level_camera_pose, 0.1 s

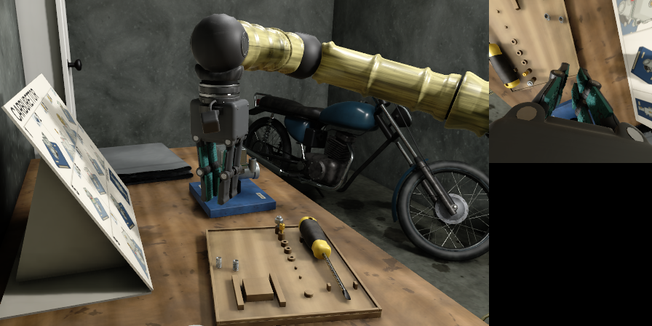R -39 245 678, -1 100 -1, -91 0 42, 17. Camera 1164, 0 28 96, 100 -1 0
R490561419499600499409500542017

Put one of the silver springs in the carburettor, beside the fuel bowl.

R489564414500600499400500497017
